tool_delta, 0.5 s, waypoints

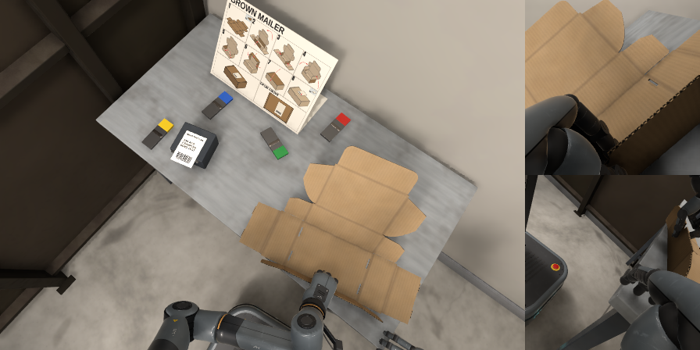R 430 1014 -232, 7 100 -5, -87 8 49, 96, tips 17 -37 107, 32 130 107, 6 131 108, -21 131 104. L 189 977 -23, 5 99 9, -50 10 -86, 0, tips 17 -36 122, 24 -50 123, 6 -49 123, -14 -42 57. Base. Camera 1827, 1 95 31, 100 -1 0

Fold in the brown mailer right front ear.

R487526496497499492500t501500500i500500499m500500500r500500500 L499491509497499492500t505468483i499516492m500518488r500501500 B500500500
